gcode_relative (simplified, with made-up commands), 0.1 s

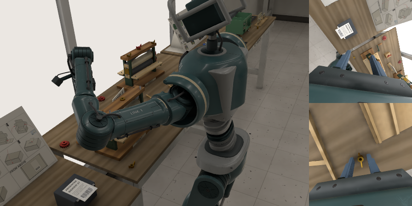R 385 -634 17, 0 0 -100, -26 -96 0, 38. L 395 318 394, 24 0 -97, 75 -64 19, 58. Base. Camera -362 1021 986, 46 -73 -51, -86 -51 -5

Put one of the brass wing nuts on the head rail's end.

T1 G91 G1 X-0.4 Y0.0 Z-1.0 A0.0 B0.0 C0.0 S0.0
